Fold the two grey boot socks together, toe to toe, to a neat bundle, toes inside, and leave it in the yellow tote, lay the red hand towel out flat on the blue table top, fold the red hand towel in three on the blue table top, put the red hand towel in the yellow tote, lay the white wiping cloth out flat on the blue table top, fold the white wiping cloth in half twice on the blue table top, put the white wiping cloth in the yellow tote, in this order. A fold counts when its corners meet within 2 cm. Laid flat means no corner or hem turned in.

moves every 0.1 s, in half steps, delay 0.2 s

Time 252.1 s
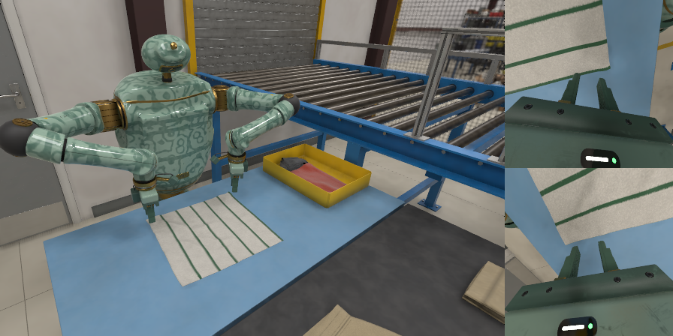C528 R423651439496600508547509412033e360570414 L489652490492600506479492597033e541578538

R569498404496536493500e540502496 L573496394493436495500
R570498402496536493500 L572498392494436497500
R572498401496536493500 L574500391496438498497
R569498401496538493497 L573498394494438500500
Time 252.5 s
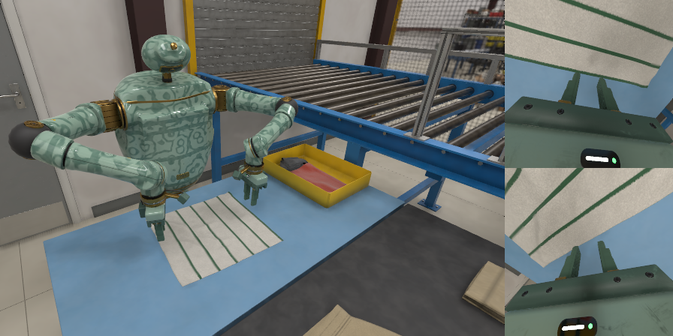C528 R438651417502600506521505402033e368571413 L505652466493600500436496576033e538580532

R567498402496536493500 L572498395492438500500
R564504410496534493500 L569504401493442498500
R558510422496530493500 L560512412494450500500
R537522449497518494500 L536524445494468500500
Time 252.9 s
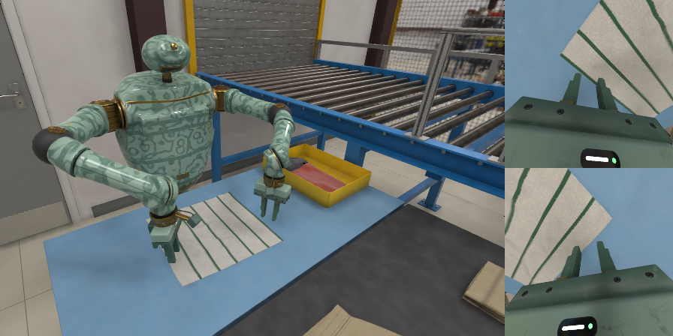C528 R454650395508600503493504400030e381574413 L522652443493600494408496539030e530583519

R514532479497508497500 L514534479496486498500
R503524497 L506524495
L501508499
R500500500
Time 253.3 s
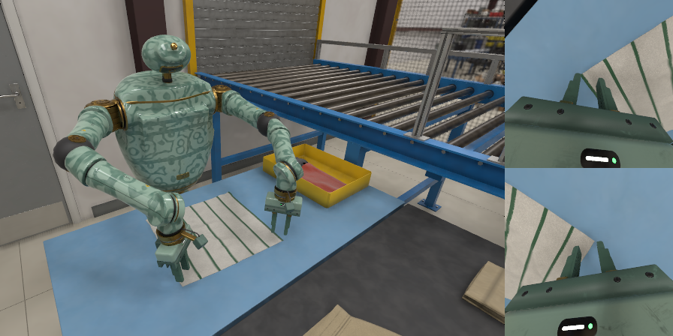C528 R460656386511599502481504402030e391580414 L528657433494599491402496519030e519588508

hold
R500502500 L501502501
R502522496 L507520502
R503544492 L511542500500498497500
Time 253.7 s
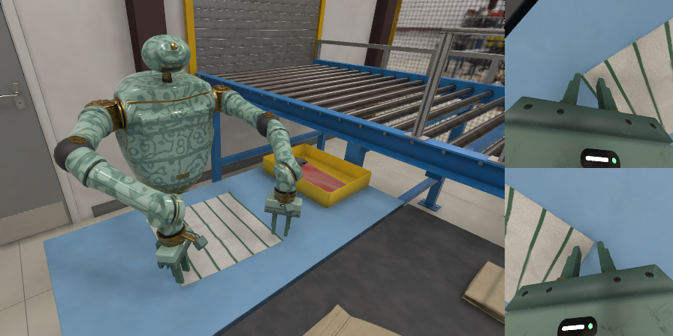C528 R460657386511599501481503402030e391581414 L529658433495599490402496519030e519589508

R502546493 L508544500
R500532497 L503532500
R499516501 L499518501
hold
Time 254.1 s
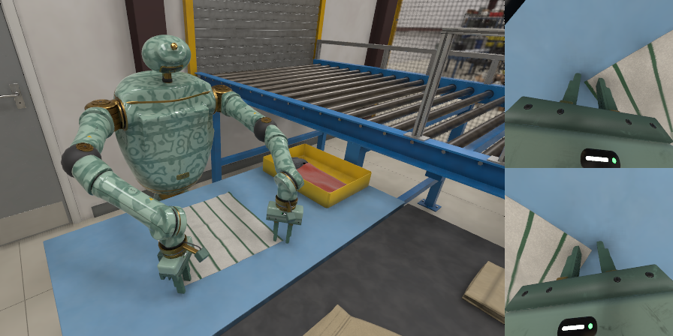C528 R461664385511599501481503402030e394586415 L530666433496599491402497518030e516593507

R499512501 L500512500
R499510501500500500490 L500510500500500500490
R500510503 L497508500
R498508504499500501490 L496508501500500500481
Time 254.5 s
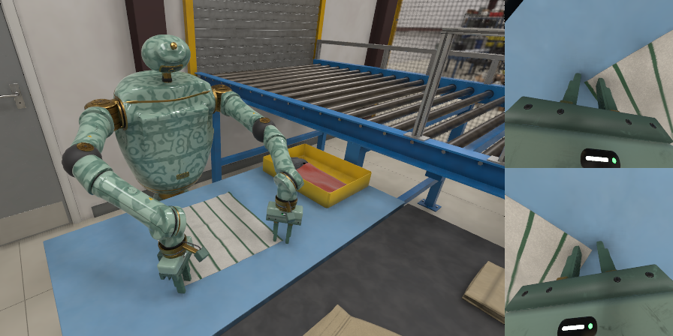C528 R461664385511599501481503402029e394586416 L530666433496599490402497518030e515594506

R500508506501498501500 L496508501501500501500
R498508504503500500495 L496506501501500501495
R498506507503500500495 L494506503501500501495
R498506507 L497506503
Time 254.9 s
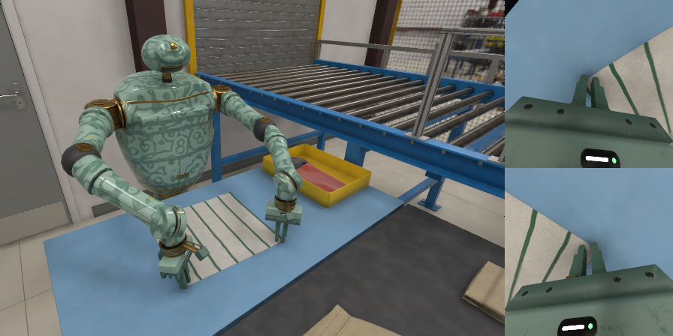C528 R461664386512599502482504402003e394586415 L529665433494599490402496518002e516594507

L497506503
hold
hold
R493482510 L493482510
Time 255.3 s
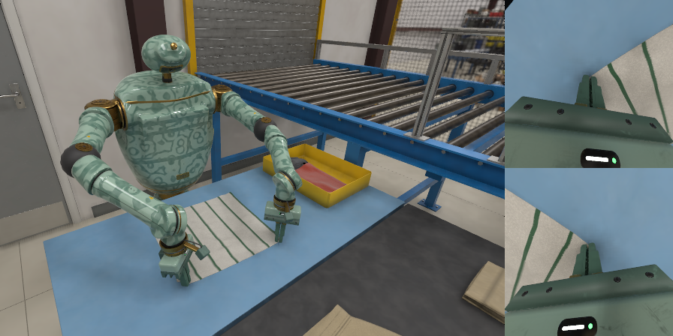C528 R461664387512599503482505402002e393586415 L528665433494599491402496518002e516594507

R487458518 L488458519
R485442519 L488442522
R485446519 L486444521
R491468511 L492466512
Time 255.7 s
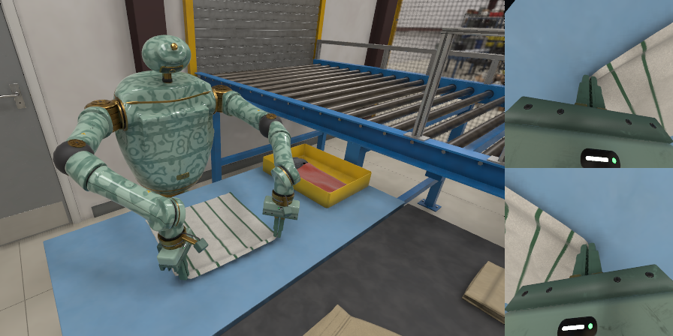C528 R460658389512599503482505402002e390583414 L527660435494599491402496518002e521591510

hold
hold
hold
R499498501
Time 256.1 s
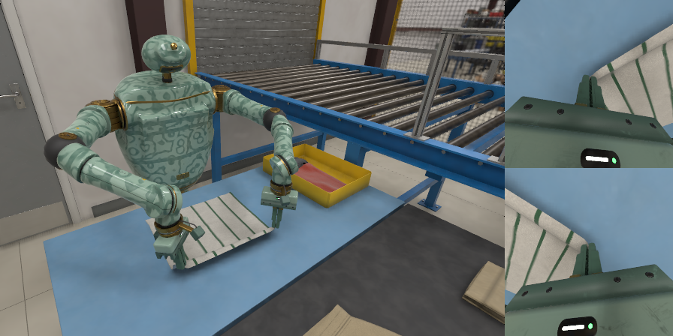C528 R458653391512599503482505402002e386578414 L525654437494599491402496518002e525586514

R490482515499490501500 L490482515501512499500
R470454538498470504500 L472454540503530497500
R454430559497454506500 L455430561503546497500
R445414573497444506500 L445416576504556499500
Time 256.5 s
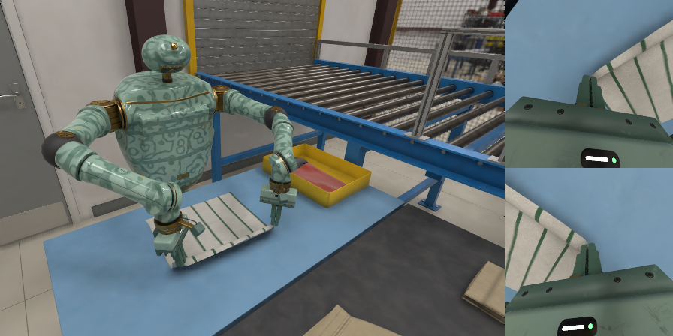C528 R457650393511599503488504401002e385577413 L524651439494599492403496525002e526585515

R442410578501440507500 L442412581506562497500
R440410580501438507500 L442410581506564500500
R436426584504434507500 L437426588507566502500
R430452592504426507500 L430454598507574502500
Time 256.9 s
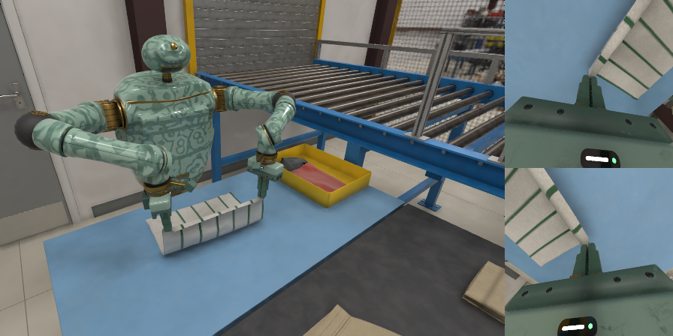C528 R445631409506600505530503405002e373565414 L512633455494600496423498563002e534572526

R428498593504426507500 L430498595508574503500
R433550587507432507500 L437550588507568505500
R439582578508436506500e485526495 L442584581507564505500
R442592576508440503500 L443596577505560506500
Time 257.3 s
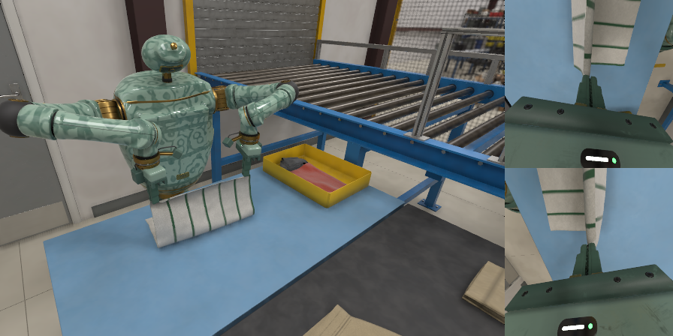C528 R431626429499600507575505434002e362558416 L497627475493600503466495594002e537564535

R448586570508448503500 L448588570504554507500
R457574559507456502500 L457574559503546506500
R472548540504470502500 L472550540503530503500
R487518518503486500500 L487522518501512501500
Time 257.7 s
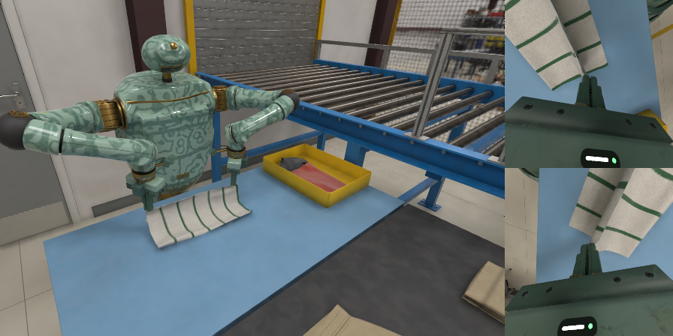C528 R419646445492599510596510472002e360566415 L485647491491599509510492599002e539573536

L497504506
R499500501
hold
hold
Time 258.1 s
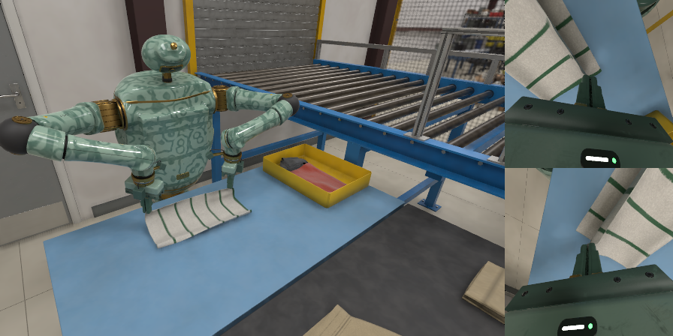C528 R416650448491599511598511482002e360569414 L483651495491599510519491598002e539577535

hold
L500500500
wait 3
R494512508 L497512506
R490524515 L494526511
R488532519 L491532514
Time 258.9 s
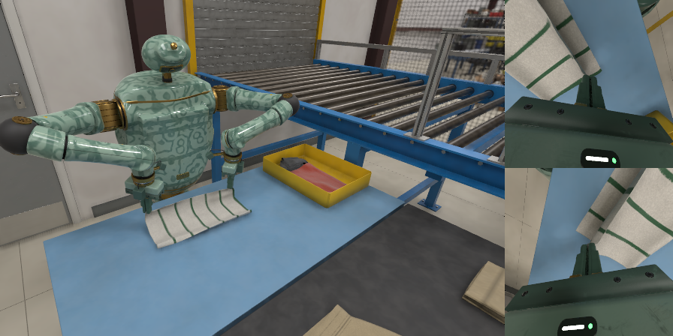C528 R416650448491599511598511482002e360569414 L483652495491599511519491598002e539577535

R486534524 L490534515501502499500
R486532521 L490532515
R488524517500500500518 L492524512500500500518
R485512511 L498512515
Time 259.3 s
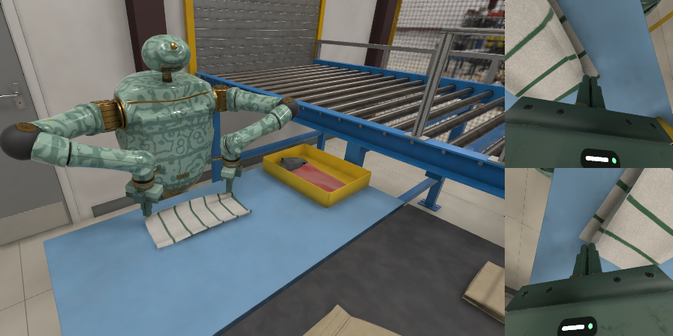C528 R414657452491599511598511482002e362573414 L481658497492599511519490598002e539581534

R484502506500500500522 L502502517500500500522
R484498504 L504498516
R489496502 L502496511
R493496501 L501498507
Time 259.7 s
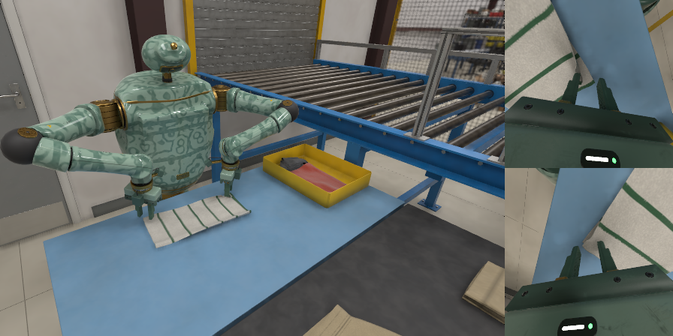C528 R411661455491599511598511482034e361576414 L480662501492599511519490598034e539583535

hold
R500500500
hold
hold
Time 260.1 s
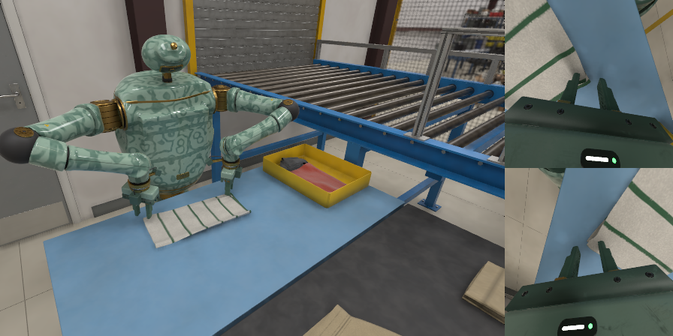C528 R409660455491599511598511482034e359575414 L481661502492599511520490598034e540583537

hold
R518470505497514503500 L500468500499484499500
R546446509494534503500 L500444500500466497500
R583460516490562504500 L500458500502440493500
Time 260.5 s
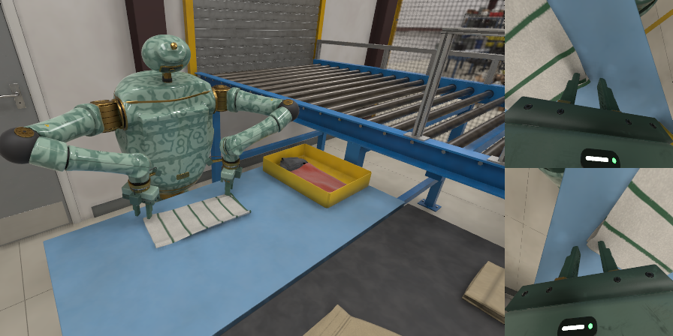C528 R410659455491599511597511480034e359575414 L480661502492599511518490598034e540583537

R614486520487586507500 L501484499502414490500
R631498523486594505500 L502496496502406490500
R633498526486596502500 L502498496500404492500
R629496528487598501500 L500496497500404492500
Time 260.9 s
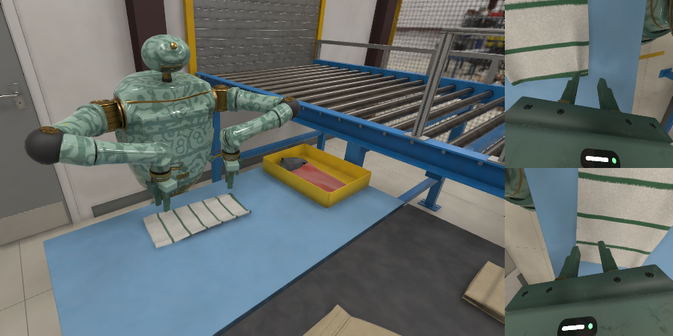C528 R430652458491599507574512434034e377574413 L481653502492599508465490593034e541581540

R631496526486598499500 L500496497499404493500
R632498525486596499500 L502496496500404494500
R632498525486596497500 L503496497499404496500
R629496525487598495500 L500496497499404496500
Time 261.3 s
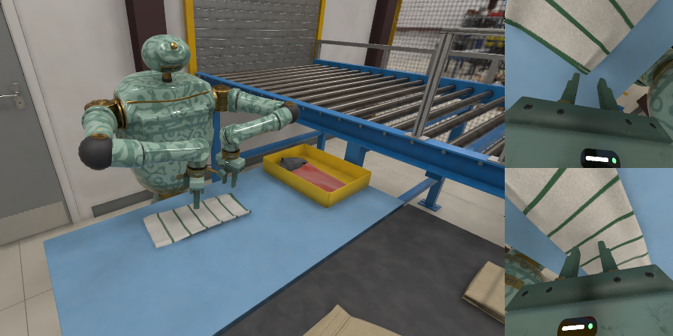C528 R459652464492600503508504400034e404580419 L481652501493600503411493545034e542587542

R629496525487596495500 L500498497499404499500
R631502521487594495500 L492504500500416497500
R618506522491586503500 L484514501502436490500
R573520517493556507500 L487526498503468489500
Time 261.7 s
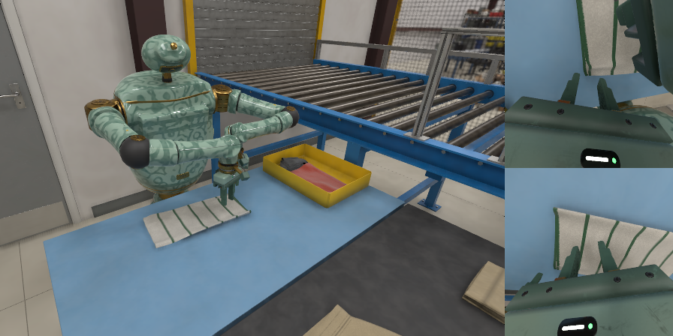C528 R487652469499600499441499419034e424586431 L483651500490599497406489467034e542594549

R535526511494528511500 L482536498506502486500
R506522503 L493526498
R497508497
L501500501
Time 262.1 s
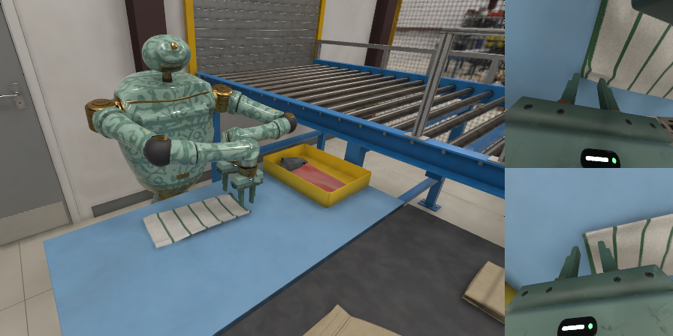C528 R501657472497600498417497444034e436591445 L482658499493600496418492443034e541601548

hold
hold
R502504496497502503500 L499504501
R503510492496502504500 L497508503502504496503
